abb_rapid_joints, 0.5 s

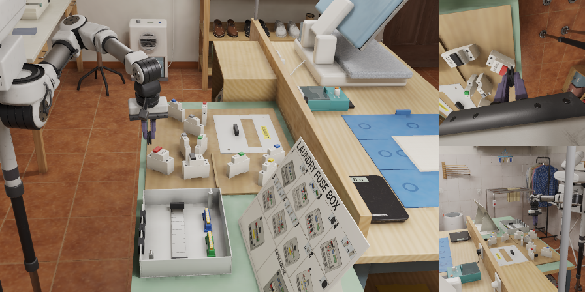R joints -79 107 80 134 76 93 27, 567 83 143, -1 16 -99, -99 -11 -1, 12. Torso joints 652. Base. Camera 618 -1263 881, 11 86 -50, 99 -10 4
MoveAbsJ [-78.6,106.8,80.0,134.3,75.7,93.0,26.9], vmax, fine, tool0;
g_MoveTo 12.2;
Set_torso [651.6];
Set_base [0.0,0.0,0.0];

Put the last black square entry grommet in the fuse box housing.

MoveAbsJ [-49.4,109.0,81.8,133.6,72.1,94.3,4.6], vmax, fine, tool0;
g_MoveTo 0.1;
Set_base [0.0,0.1,0.0];
